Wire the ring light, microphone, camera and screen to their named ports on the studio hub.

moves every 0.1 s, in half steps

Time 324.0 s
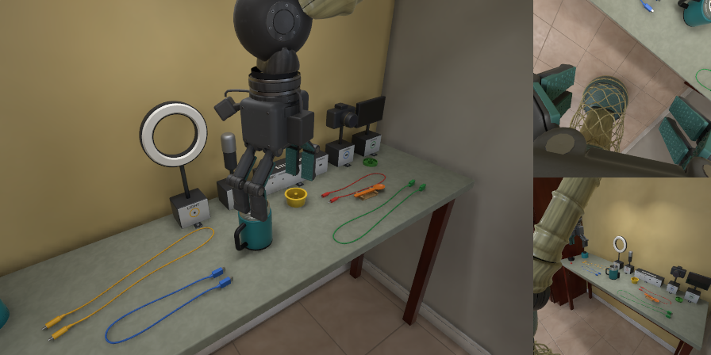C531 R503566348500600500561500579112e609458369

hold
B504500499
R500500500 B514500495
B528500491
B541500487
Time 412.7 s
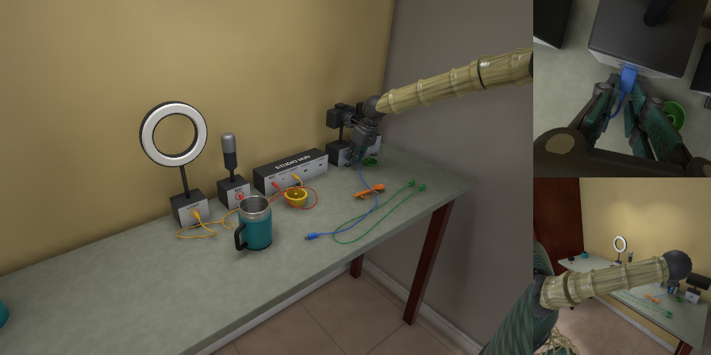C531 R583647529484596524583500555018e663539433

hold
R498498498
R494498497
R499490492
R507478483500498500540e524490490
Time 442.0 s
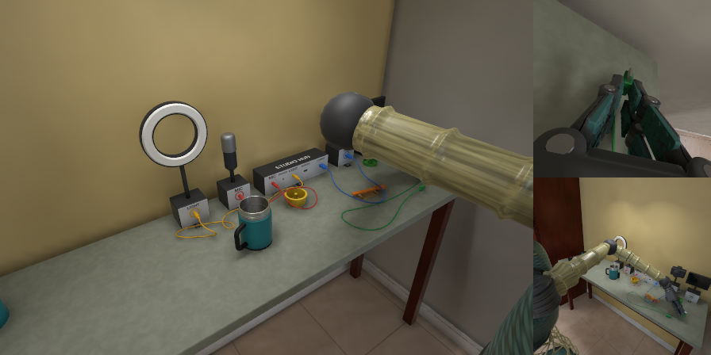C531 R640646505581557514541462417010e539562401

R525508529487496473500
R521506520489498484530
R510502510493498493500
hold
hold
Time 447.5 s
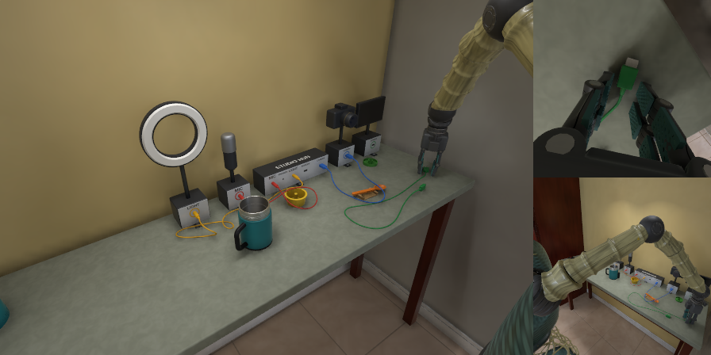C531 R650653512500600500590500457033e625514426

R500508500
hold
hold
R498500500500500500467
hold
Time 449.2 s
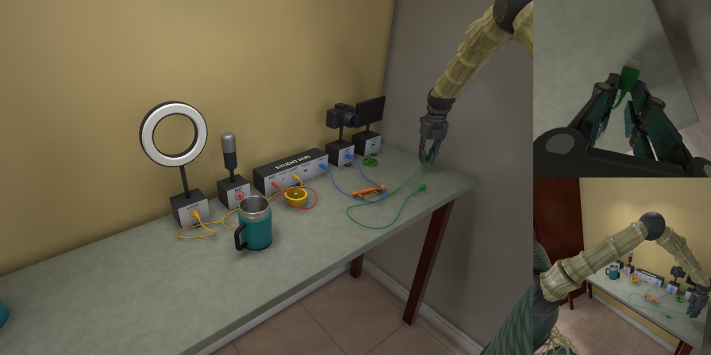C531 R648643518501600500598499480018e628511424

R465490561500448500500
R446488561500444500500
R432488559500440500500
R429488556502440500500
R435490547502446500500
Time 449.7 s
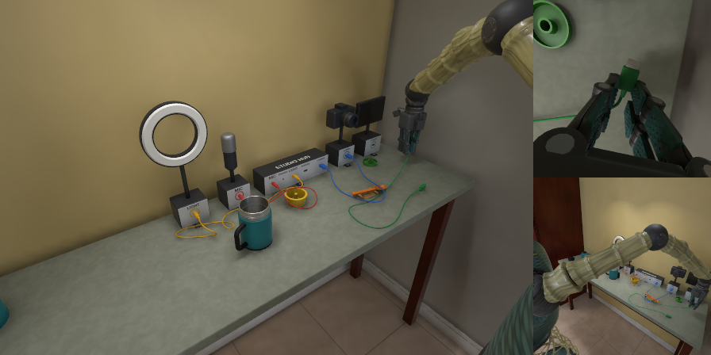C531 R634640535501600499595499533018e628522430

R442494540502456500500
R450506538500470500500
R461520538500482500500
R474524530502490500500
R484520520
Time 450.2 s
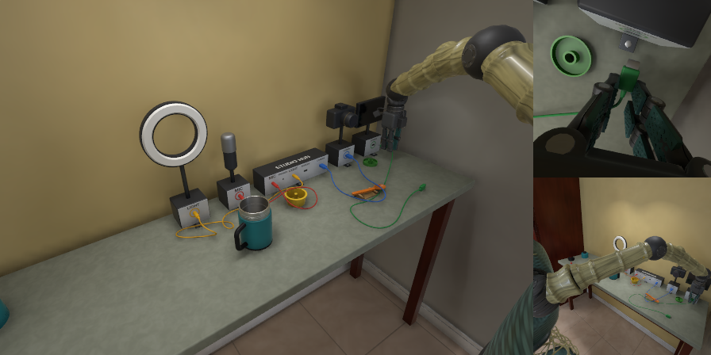C531 R623643546502600499583499556018e624536435

R492508509
hold
R498498498
hold
hold
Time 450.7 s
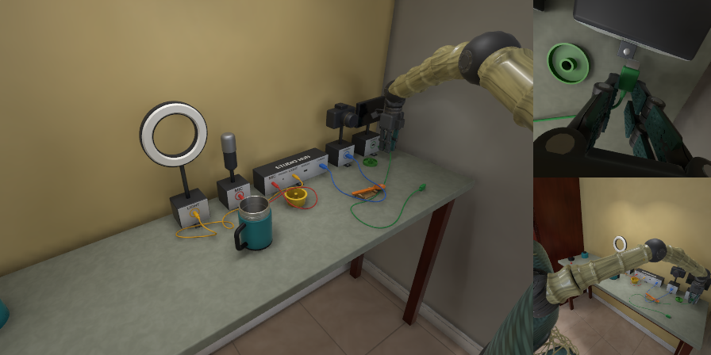C531 R622644547501600500583499556018e624538436

hold
R490496500500500502500
R481496503
R483496505498500502500
R488498508
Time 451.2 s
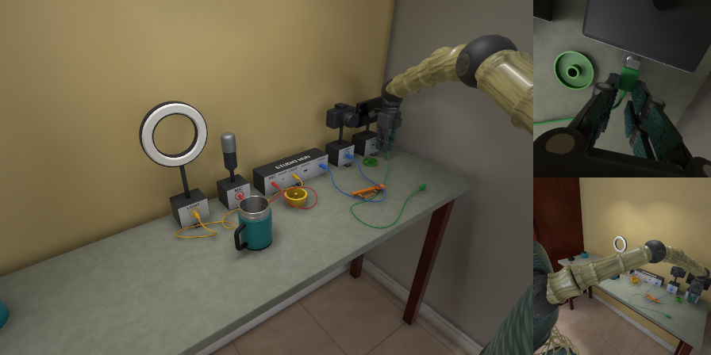C531 R619644548500600499583500556018e623540436

R492498509
R495498507
R495500503
R496500501
R496500501502500500500
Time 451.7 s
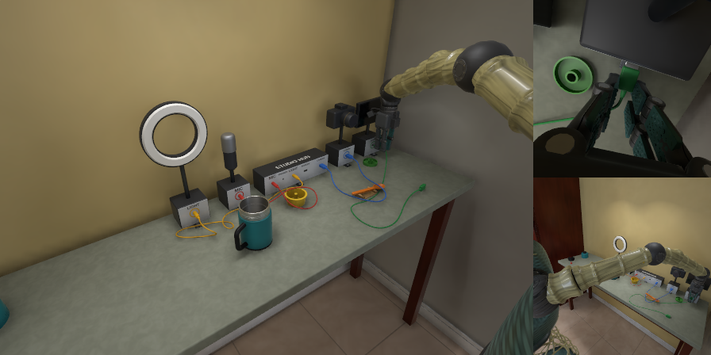C531 R618644549500600499583501556018e622543437

R495502503
R495500503500500502500
R497498504497500504500
R497498504497500504500
R495500505
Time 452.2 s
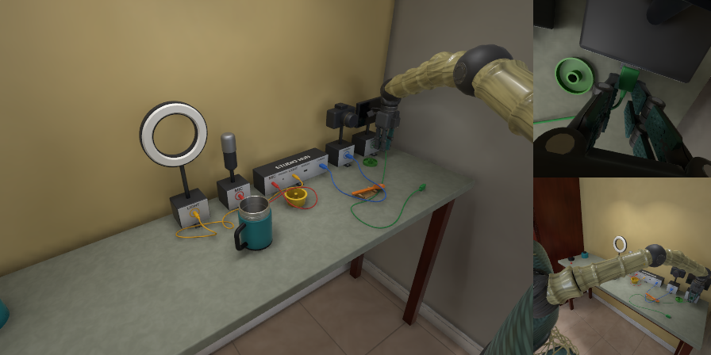C531 R618644550498600497582503556018e623545438

R495500505502502498500
R495500503505502495500
R495500503507500495500
R495500503505500495500
R495500505
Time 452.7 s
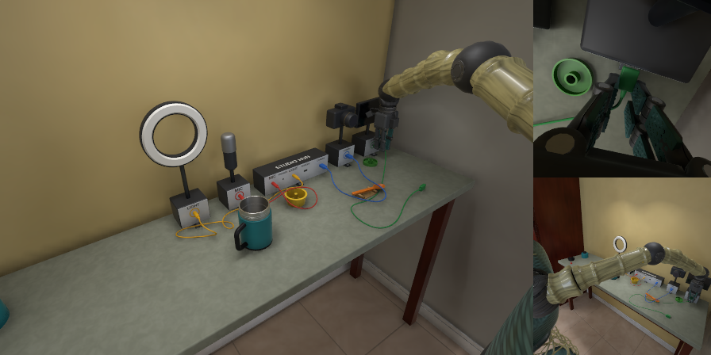C531 R617644550502600500583498556018e621543437

R495500507
R495500507502500502500
R494500509499500504500
R492500511499500504500
R489500514
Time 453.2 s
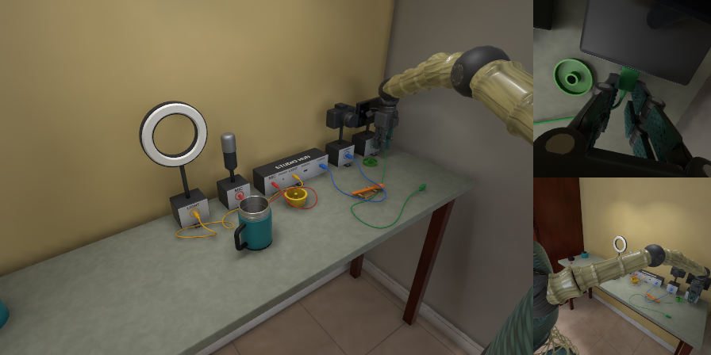C531 R617644550500600498582501557018e622546438

R487500518
R484500521
hold
hold
R495500507
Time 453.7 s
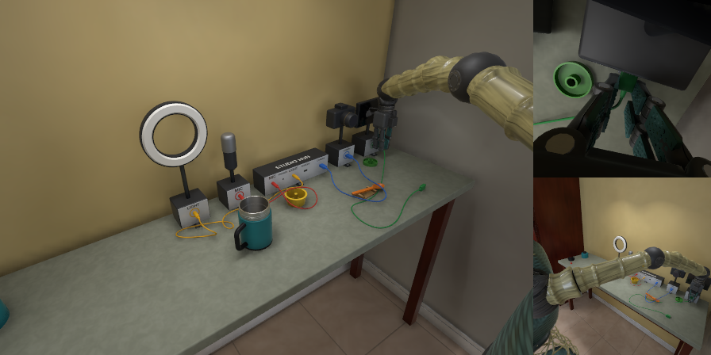C531 R617644551501600497583501556018e621549439

R500500502
R500498498
R501498496
hold
hold
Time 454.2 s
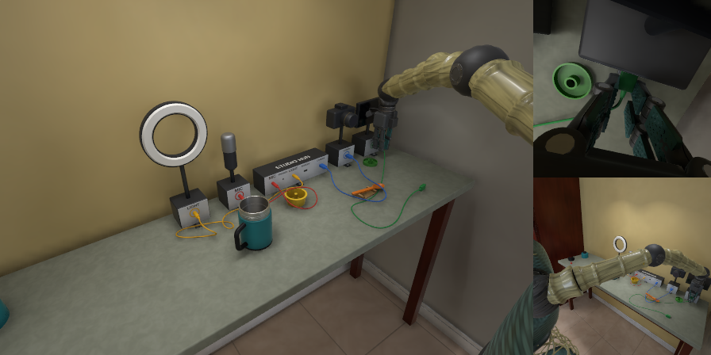C531 R616644551500600499583500556018e622545438

R501498496500500500516
hold
hold
hold
R496496499
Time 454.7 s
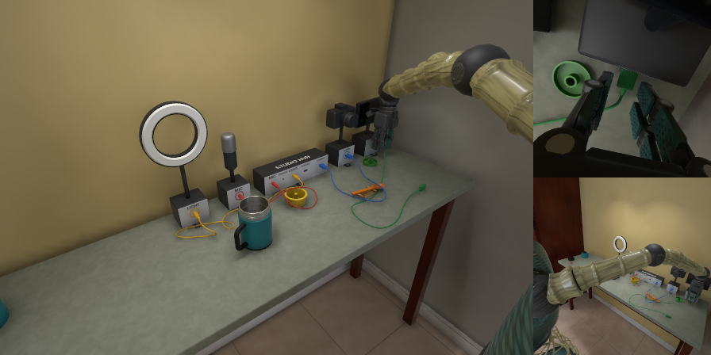C531 R617644551500600499583500556035e622545438

R498486498
R501472492500502500540
R508458481500506500500
R510454469500512500500
R511468449500526500500e493418472
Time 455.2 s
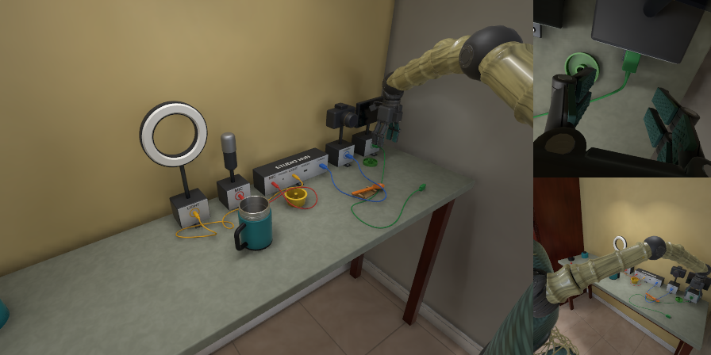C531 R619636546500600499587500550075e623535435

R512486433500542500500
R515496415500554500500
R520498400498562500500
R523498394498564500500
R521500394498566500500
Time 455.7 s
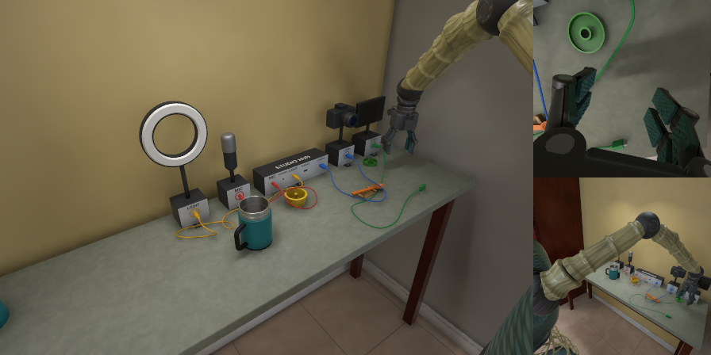C531 R624636521499600500600501498075e619510424

R519502396498566500500
R519504396498566498500
R521506396498566498500
R520508400498566500500e459462460
R518512410498560500500e461472467
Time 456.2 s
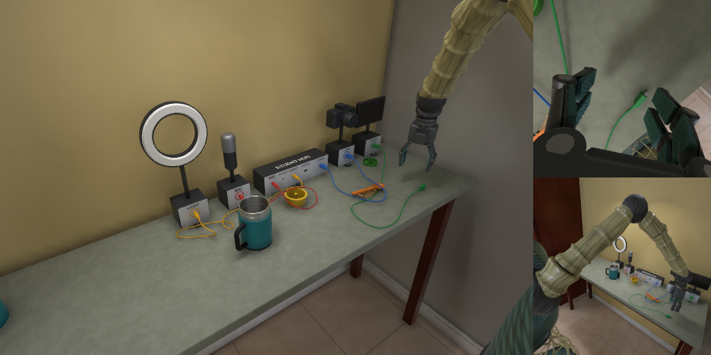C531 R629637493500600501580501440075e610495411

R514514423498550500500e468480476
R508512445498536500500
R506510465498524500500
R503506482
hold
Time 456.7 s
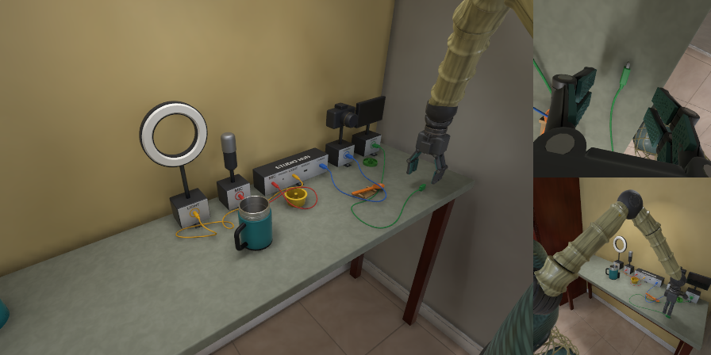C531 R631640482500600500563500422075e605491407

hold
hold
hold
R502502502495500505460
R506504503490500512460
R509508506482500521460
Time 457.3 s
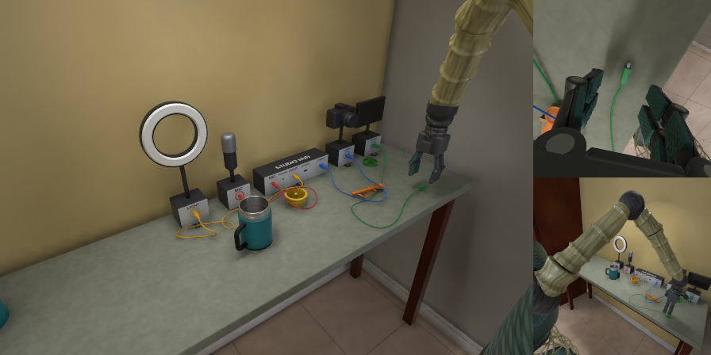C531 R631640483496600496563500422046e609492409

R513512508476498530500
R514514511471498537500
R516514511466498541500
R513514508471498535500
R508514503479498527500
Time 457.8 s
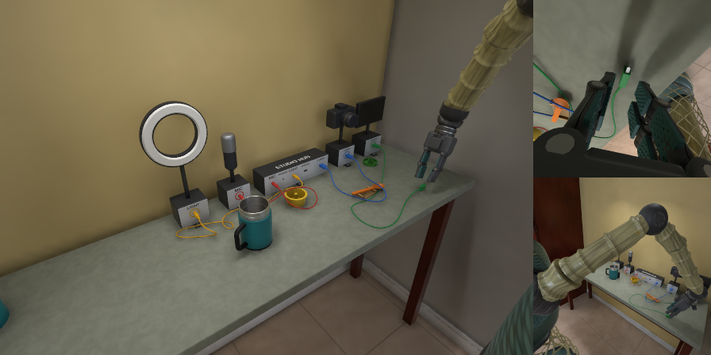C531 R635644485466589471564499423029e636505421

R496516497489500516500
R490520490495500507500
R488520488
R490518490
R495512495
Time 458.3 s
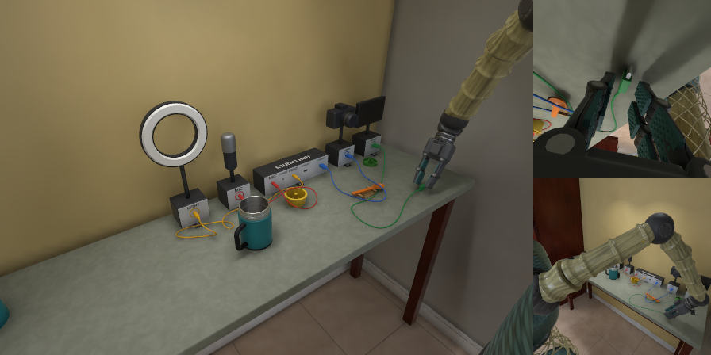C531 R633650484460585466565500424029e641511424

R498504498500500500471
hold
hold
hold
hold
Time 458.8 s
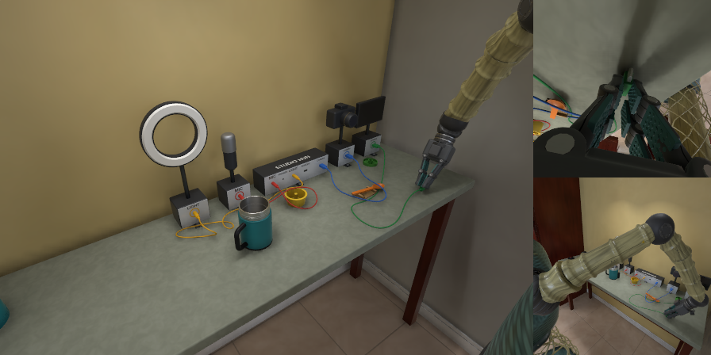C531 R633650483460585466565500424010e641511424

hold
R500496500503502492500
R502492500507502483500
R504488501514502470500
R506486501520502459500
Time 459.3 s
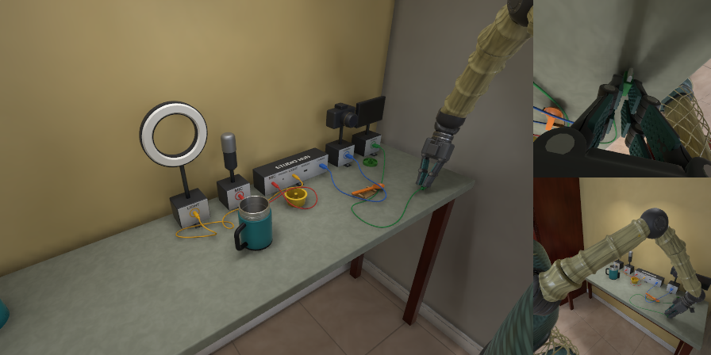C531 R634649484473592472563495423010e632507422

R506484499523504449500e371460462
R506484499526504444500e374464457
R506484499527506442500e378472455
R506486499527508440500e366490455
R502492498527506440500e345516456
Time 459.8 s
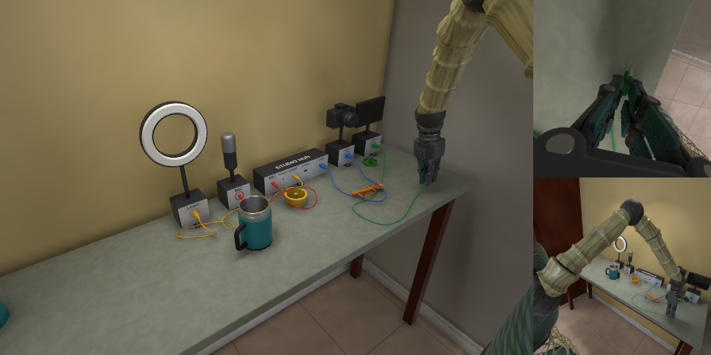C531 R637645484522597495553484417010e600499412

R498494500528500438500e325544454
R496496499522496437500e315574454
R496500501518494436500e319604455
R497506504514490435500e335626458
R497510506509488437500e362634463
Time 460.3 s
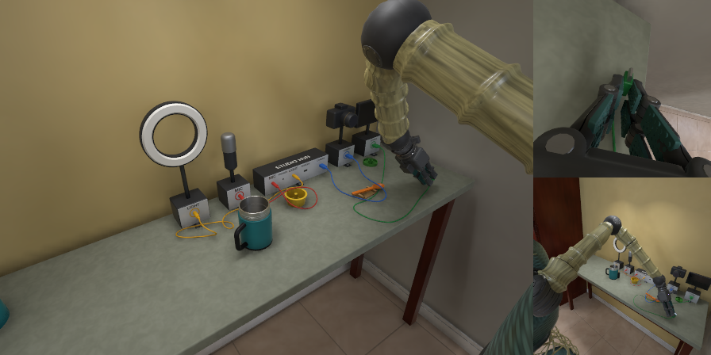C531 R636645485570570513545470416010e556519400

R502510511500488445500e408620481
R509512516490490453500e447602499
R515510519485494469500e478572510
R514508515487498481530e495548515
R507502505492500490500e502520511
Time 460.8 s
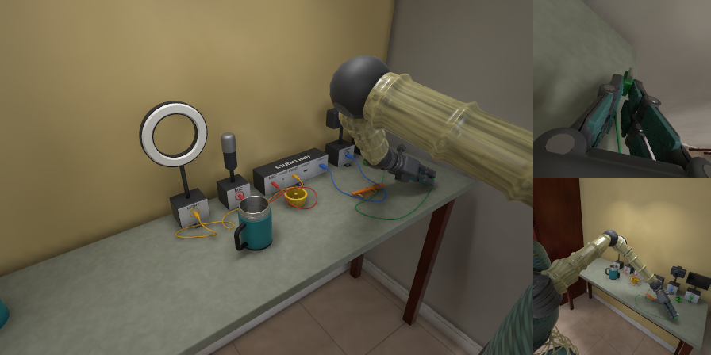C531 R639647489588546513538450423016e543542400

R502500500e501506504
Re500502500
hold
R494490499
R488478498500498500535
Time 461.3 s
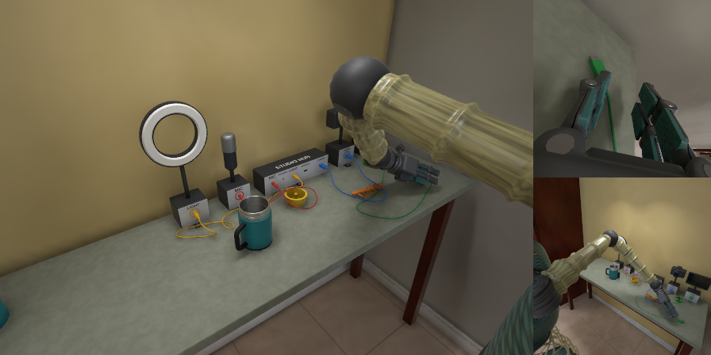C531 R638647489588546513538449423040e543542400

R487474496501498504500
R488474498502496511500
R497482504501494518500
R508492503499490528500
R515496505497486538500
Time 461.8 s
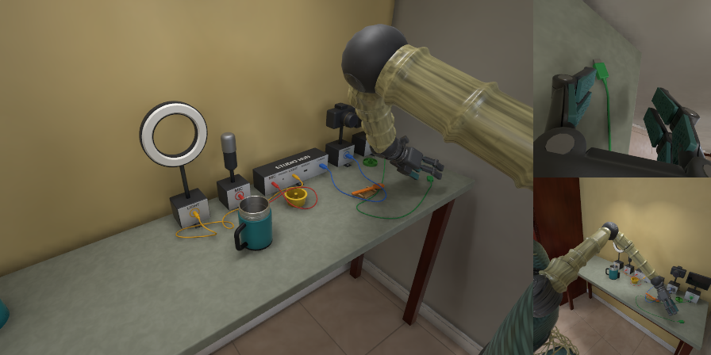C531 R637642489580557517548455425075e548529399

R517496505494480544500
R517494507489478547500
R517494507485476548500e677374532
R515496507484476546500e686396528
R513496504482476542500e689420522
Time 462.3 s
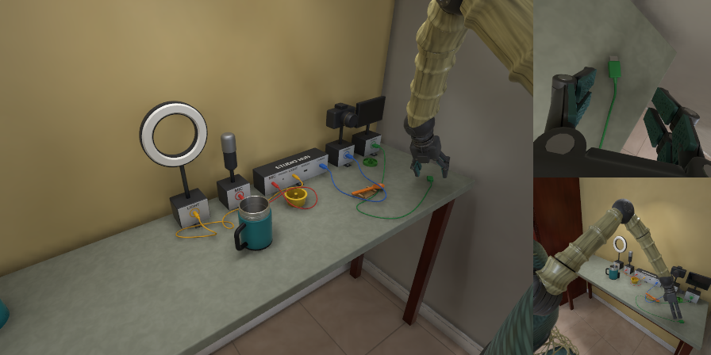C531 R641641491543588522579476443075e586498406

R513496504481476539500e694440519
R513494504477474536500e694460517
R515494505475472536500e689480514
R514496503474472534500
R512496502475474528500
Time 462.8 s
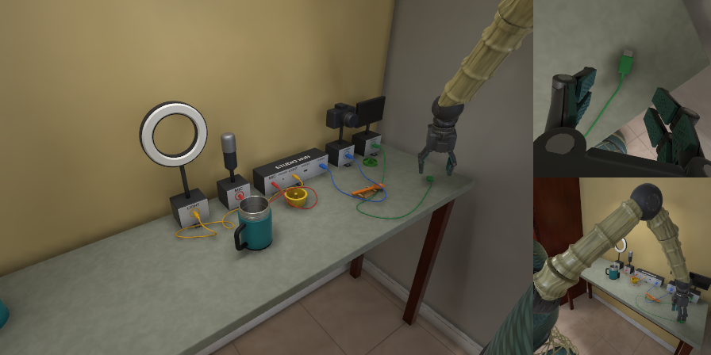C531 R645640491508599507595494468075e635490409

R510496502482482521500
R506496501488488512500
R502498498493494505500
hold
hold
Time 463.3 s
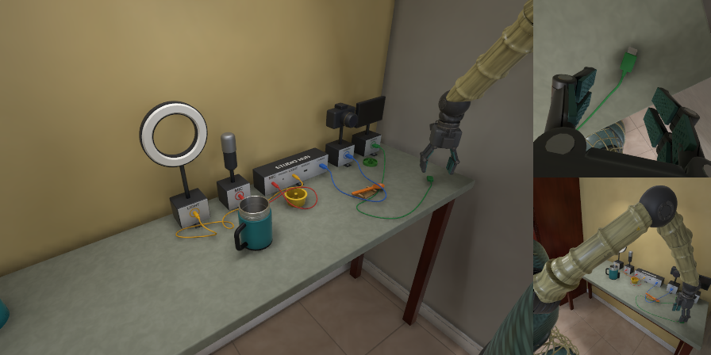C531 R646640492500600500597500476075e652493411

R499512504500504500460
R501526508500506500460
R500534512500508500463
R500532512502508500500
R499532506
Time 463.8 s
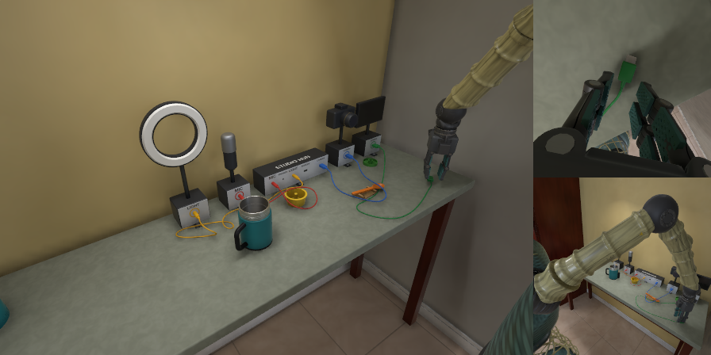C531 R646648495500600500596500470033e651498415

R500532500
R498530498
R498524500
R498516500
R500508498
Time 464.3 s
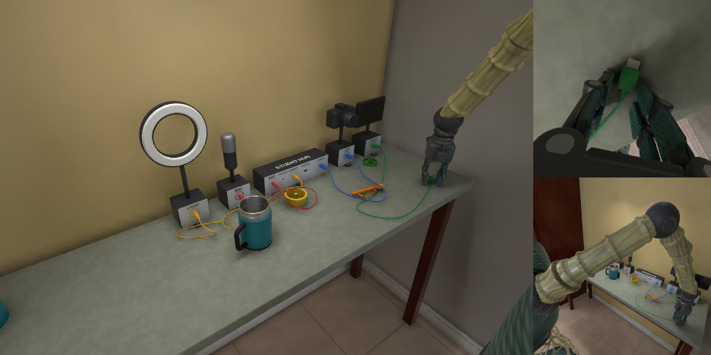C531 R646654495500600500596500470033e650502418

hold
R500500498500500500466
hold
hold
hold
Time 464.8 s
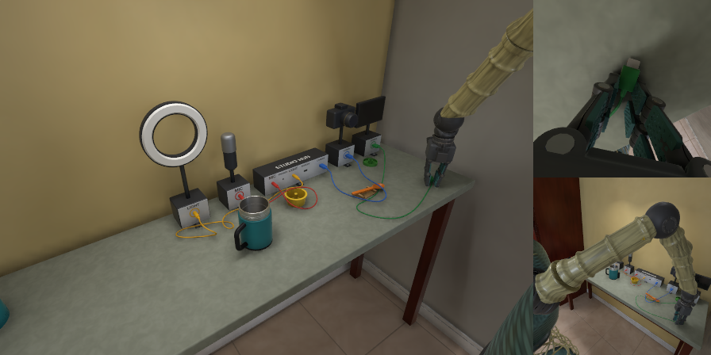C531 R646654494500600500596500470019e650503418

R498500500
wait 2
R498488500
R498472500
R498448498500498500500
R497430493500494500500
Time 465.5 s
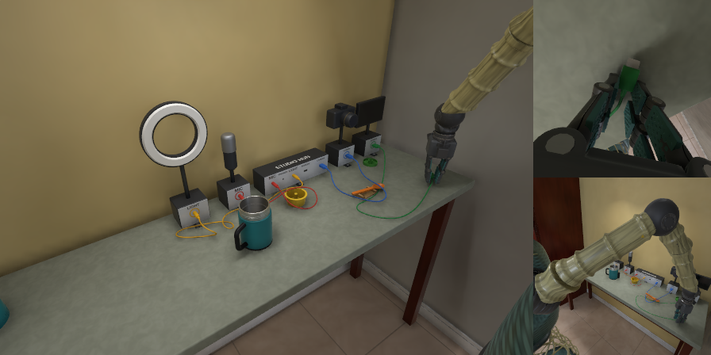C531 R646651495500600500596500471018e651499415

R482424485500488500500
R462430473500486500500e493452460
R438444460498484498500e479452462
R420458449498482498500e468456464
R411472441500482500500e459460468
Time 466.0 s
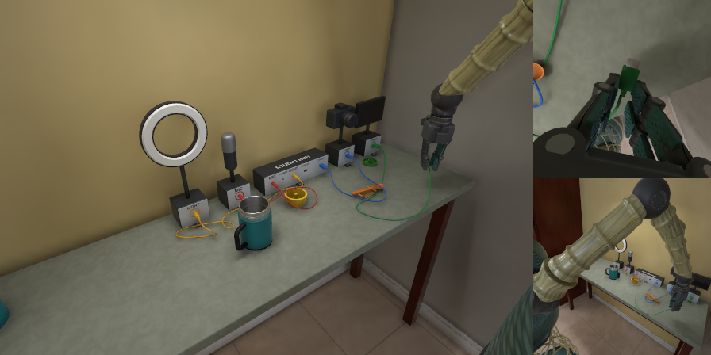C531 R636633488500600500598500483018e647486405

R409480439500482502500e457466470
R409486439498484502500e456472474
R409490441498484500500e455476478
R407494442500484500500
R404496444500484500500
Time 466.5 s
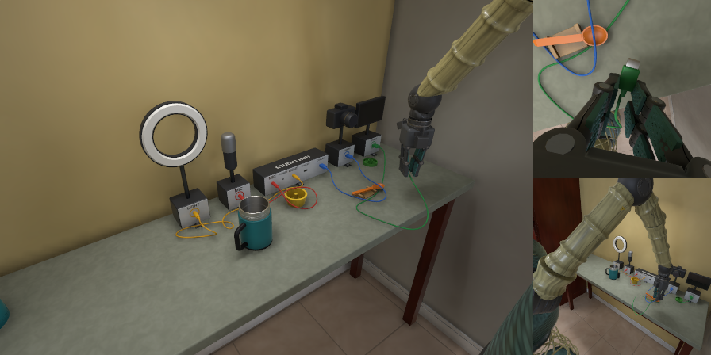C531 R609629471500600501600500500018e633478397

R404496444498484502500
R402496448498484502500
R403498450500484502500
R401500452500484500500
R398502455500484500500
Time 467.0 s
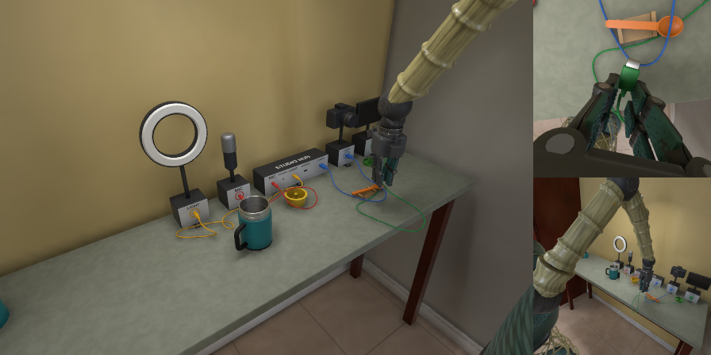C531 R586628458500600500599500514018e617474392

R397504461500484502500e450504493
R397506471500484502500e455512502
R401506488500482502500e454520508
R410506516498478502500
R425506545500478502500
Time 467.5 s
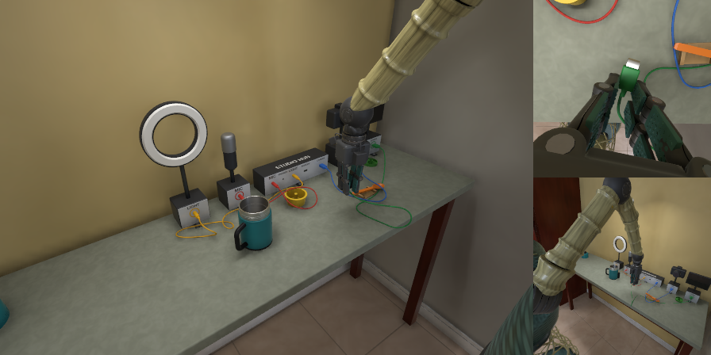C531 R556630452500600500595500532018e603478393

R450508576500480502500
R470508596500482502500
R483506607500484500500
R491508608502484500500
R495510597502486500500
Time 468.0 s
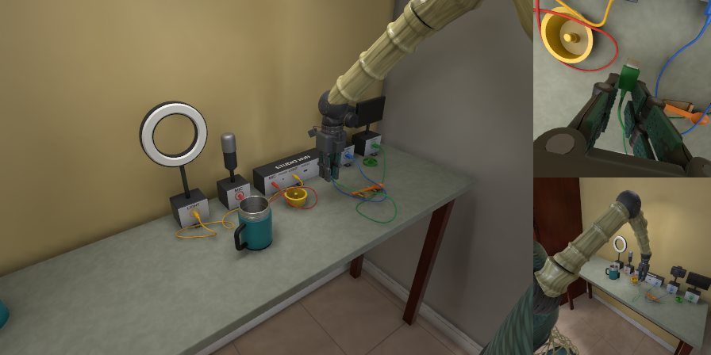C531 R547632477500600499588500548018e602493407

R497514583502488500500
R498518557502490500500
R496524534502492500500
R490534523502494500500
R486542524
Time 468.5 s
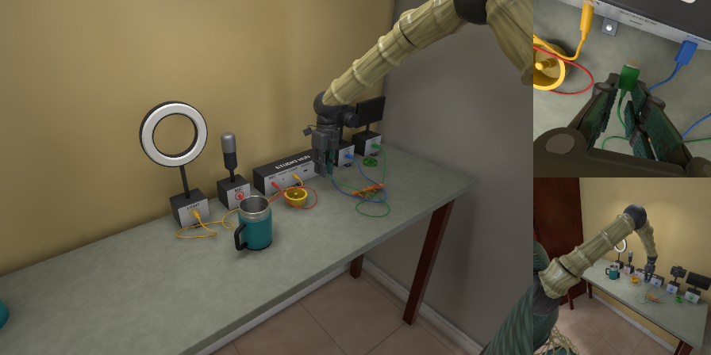C531 R546638491500600499583500555018e601505416

R486536524
R488524520
R492510509
hold
hold
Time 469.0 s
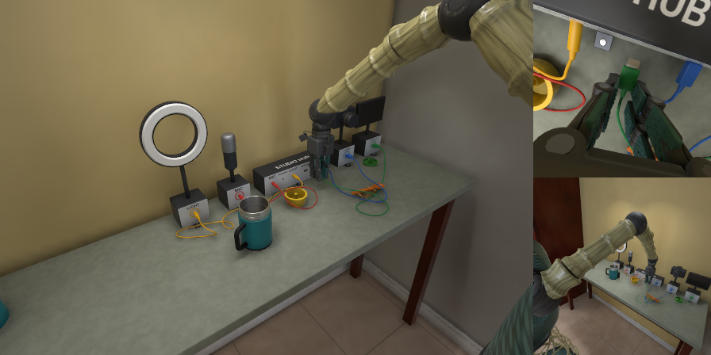C531 R543644495500600499583500555018e598511419

hold
hold
hold
R489498502502498502500
R481498505
R482500507
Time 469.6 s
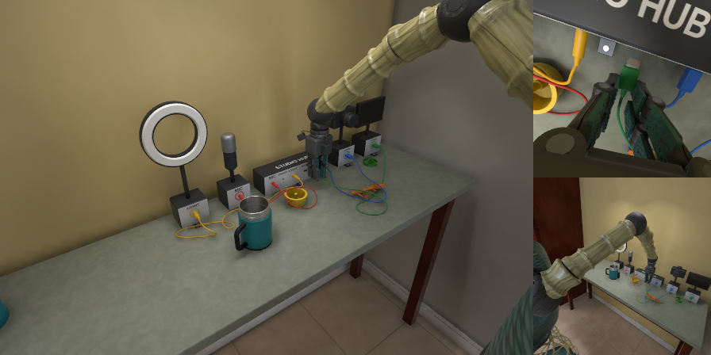C531 R541644496499600500583501556018e598512419

R488500508
R493498507
R495498507
R495500505
R495502503
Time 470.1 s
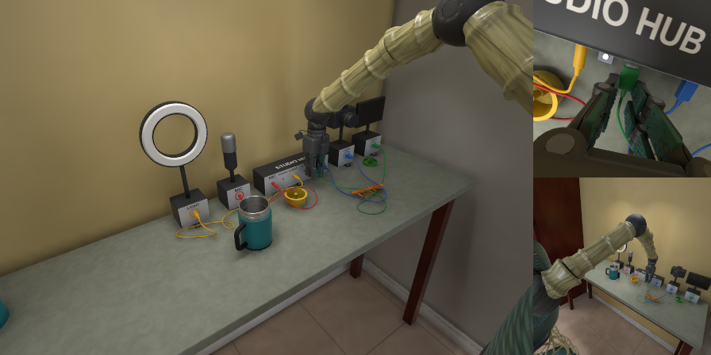C531 R539644498499600500583501556019e596514420

R498502502
R498502502500500502500
R497502504497500504500
R497500506497500504500
hold
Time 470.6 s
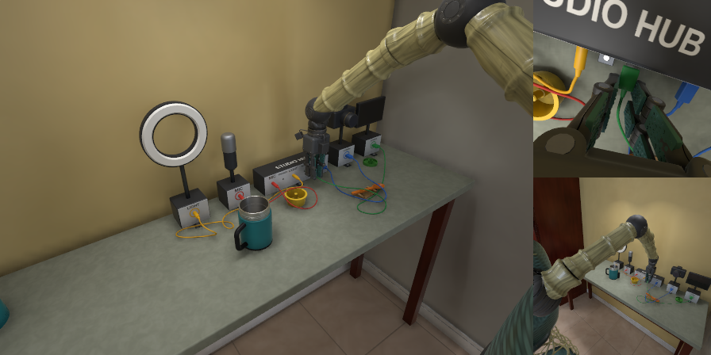C531 R539644498497600498583503556018e598515421

R497500506
R497500506502500498500
R497500506505500497500
R497502506505500495500
R495500505505500495500
